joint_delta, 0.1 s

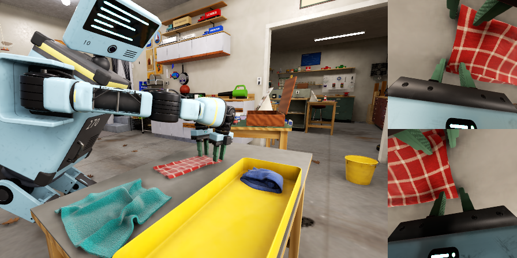R joints 116 0 -93 42 94 -84 -83, 631 -22 16, -11 7 -99, 81 58 -5, 33. L joints 110 21 -85 83 78 -81 8, 574 59 16, 4 -13 -99, -80 -60 5, 33. Torso joints 294. Base. Camera 449 -815 302, 9 98 -18, 100 -9 -2

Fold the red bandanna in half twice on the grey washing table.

R497499500497499502498500 L498500499499498502500500 B500500500
